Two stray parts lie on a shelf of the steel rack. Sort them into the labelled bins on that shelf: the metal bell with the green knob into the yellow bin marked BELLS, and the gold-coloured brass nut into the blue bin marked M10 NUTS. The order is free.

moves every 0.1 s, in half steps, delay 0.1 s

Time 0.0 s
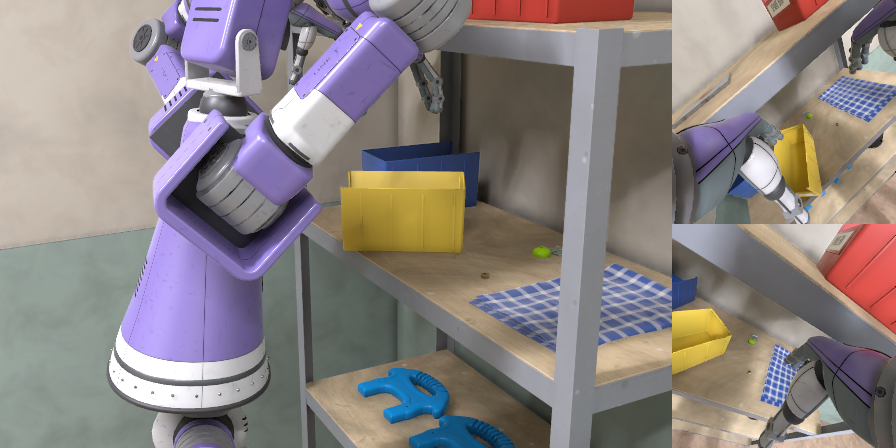C516 R524546572500600500597500524096t515488623i521606624m504606625r487607622e525503495 L493539623500600500403500476096t515512623i521394624m504394625r487393622e412526652

hold
Lm500502500
Li498500500m500519499r500511501
Li496500500m500544485r500542494
Li495500500m501556462r502564467
Lm502542456r503552448
Li498500500m502519468r503525455
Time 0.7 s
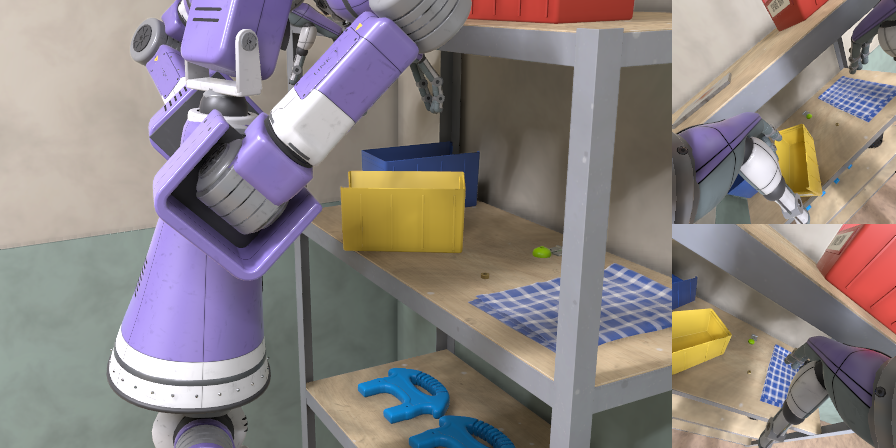C516 R524545572500600500597500524096t515488623i521606624m504606625r487607622e525503495 L493539623500600500403500476074t515512623i516395624m505452592r489456592e412526652

Lr501503475
Lm501502493r500500492
Li499501500m500500495r500500496
L501508506501502498500t500494501i499506501
L502522517501508498500t500489501i500511501
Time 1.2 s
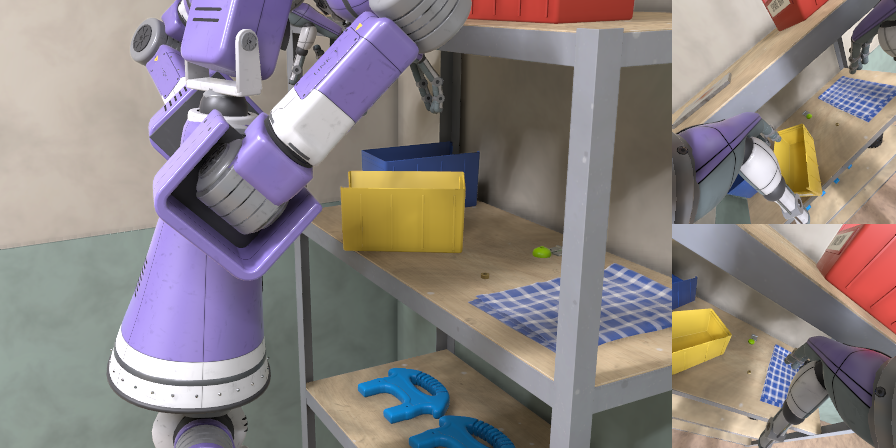C516 R524545572500600500597500524096t515488623i521606624m504606625r487607622e525503495 L494539624500600500403500477070t515511623i515397624m506456575r490460567e412527652

L504534524501512496500t500488501i500514498
L507540526501512496500t500489499i500513493
L507540526502512494500t500490494i500513486e529580534
L509540523504514495500t500488487i501510485e495556512
L514552527504520493500t500489484i500504492e443524478
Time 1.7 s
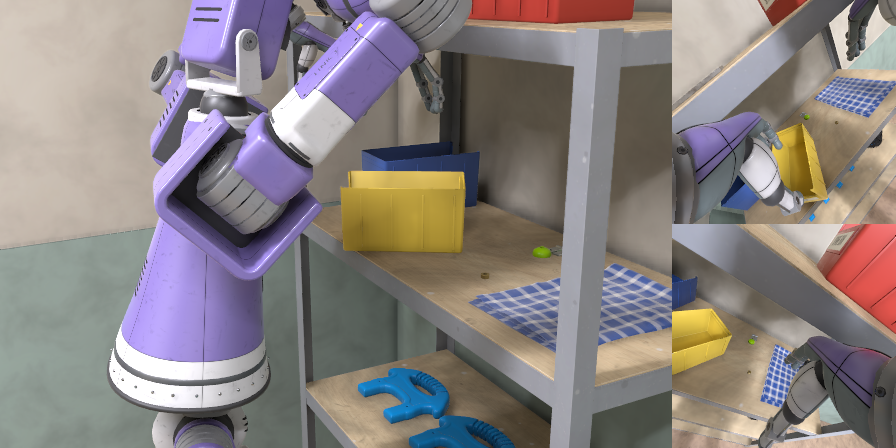C516 R524546572500600500597500524096t515488623i521606624m504606625r487607622e525503495 L496549630505600501401505488039t516492619i515420612m506456574r490460566e417545660

L518570535503524490500t500492492i500502498e415510458
L527582540502528488500t500493500i501508496m500500498r500500498e428514464
L540590536502532488500t500499498i500501498m500501500r500500499
L555588530500534487500t500497499i500503500m500500499
L569584520500534487500t500502496i499496501m500500501r500500501
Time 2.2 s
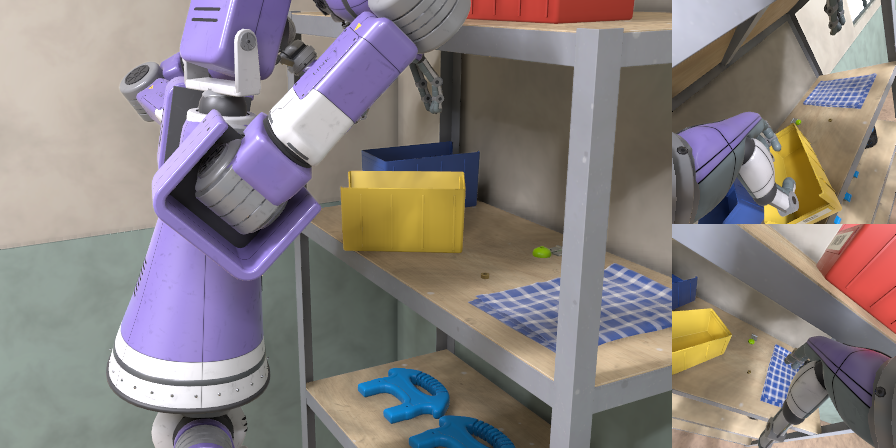C516 R524546572500600500597500524096t515488623i521606624m504606625r487607622e525503495 L505570639515599500402515515028t516483609i516424608m506457574r490460565e405549654

L578576510500534487500i500498500
L588564500499532492500
L598552495499530494500
L605540486500528497500
L606526481503526500500
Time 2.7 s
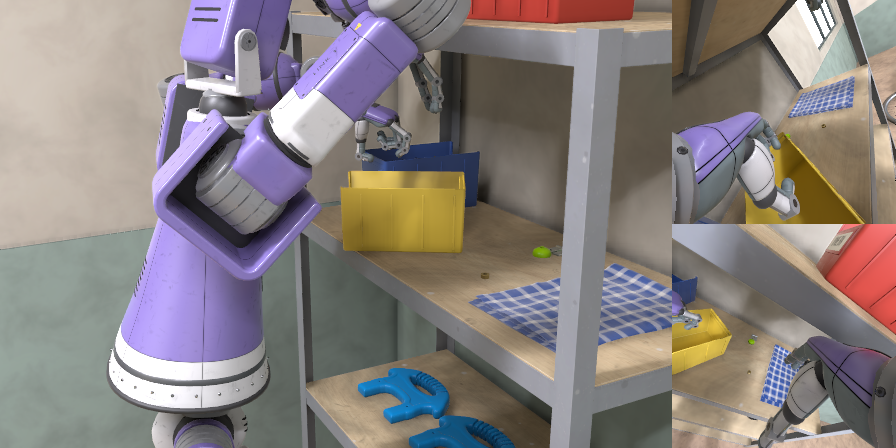C516 R524546572500600500597500524096t515488623i521606624m504606625r487607622e525503495 L528585638520598494412521542031t516484607i516422608m506456574r490460566e426554665

L606516479503522503500
L608508475505520504500
L611506475506520505500e640526497
L608504475508518506500
L608506475508516506500
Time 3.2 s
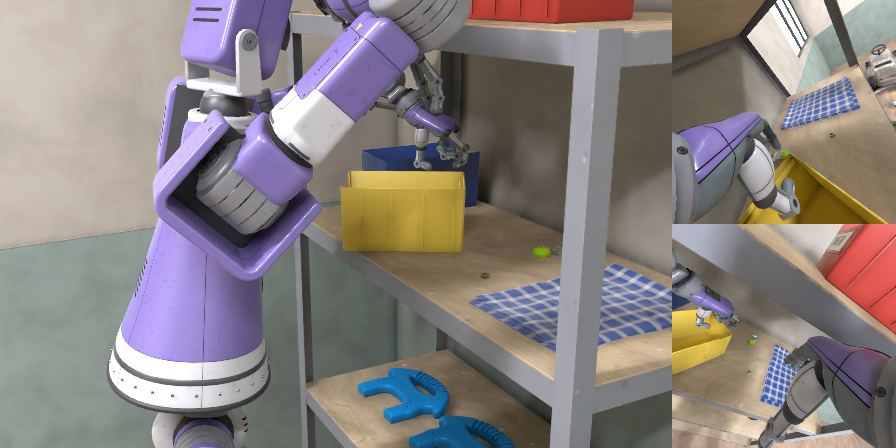C516 R524546572500600500597500523096t515488623i521606624m504606625r487607622e525503495 L557588632514599495421515559031t516484607i516422608m506456574r490460566e462562666

L607510474508516506500
L606520476509516505500
L604532477511516506500
L598546482511516506500
L591560484509516505500
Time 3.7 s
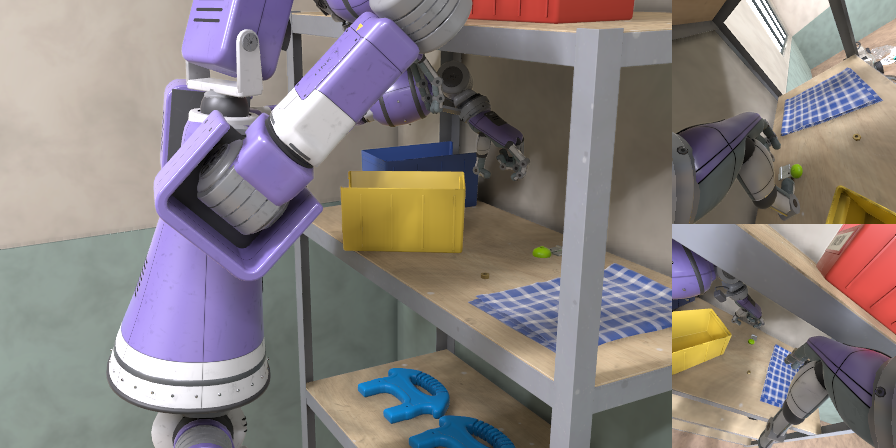C516 R524546572500600500597500524096t515488623i521606624m504606625r487607622e525503495 L586596626507600501431504572031t516484607i516422608m506456574r490460566e494564651

L577576488507514504500
L562586494506512502500
L547592500504510501500
L532584503503508500500
L520566504
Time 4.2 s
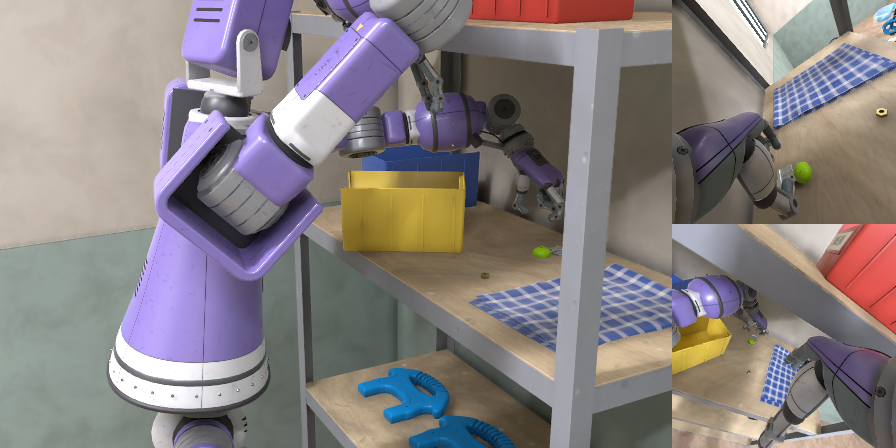C516 R524546572500600500597500524096t515488623i521606624m504606625r487607622e525503495 L598615625505600504438500579031t516484607i516422608m506456574r490460566e512568632

L510542503501502498500e519502464
L505520504
hold
L500502500
hold
